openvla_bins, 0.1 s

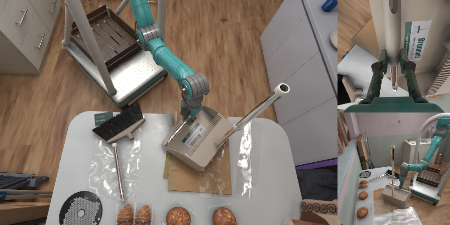R 84 32 847, -2 52 85, 76 56 -32, 22. Camera 856, 6 -39 -92

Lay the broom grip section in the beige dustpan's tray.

129 129 129 129 128 129 0
